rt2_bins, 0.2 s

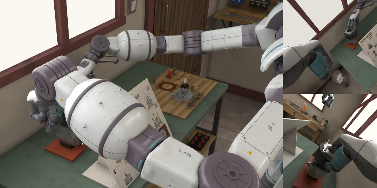R 826 23 217, 9 37 -92, 18 91 38, 37, tips 21 28 153, 29 86 155, 6 87 155. L 680 473 405, 0 0 -100, -87 50 0, 0, tips 30 -55 100, 26 -60 154, 8 -55 93. Base. Camera 178 1207 1038, 25 -82 -51, -95 -31 3

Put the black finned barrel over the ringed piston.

0 129 128 127 129 127 130 207 128 128 128 128 128 128 128 128 128 128 128 128 128 128 128 255 128 128 128 128 128 128 128 128 128 128 128 128
